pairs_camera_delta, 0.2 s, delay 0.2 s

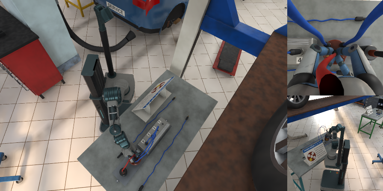R -72 460 1192, 30 71 64, -95 27 15, 10, tips 0 -19 155, 18 0 155, 0 9 153, -10 0 153. Base. Camera 1363, 4 -51 -86

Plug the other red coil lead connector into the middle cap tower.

position x=+0 y=+3 z=+6 rotation rx=+0.8 ry=-0.2 rz=+0.2 grip=-10 thumb thumb_x=+1 thumb_y=+24 thumb_z=-15 index index_x=-35 index_y=+0 index_z=-26 middle middle_x=+0 middle_y=-29 middle_z=-24 ring ring_x=+30 ring_y=+0 ring_z=-24 | base forward=+0 left=+0 turn_left=+0.0
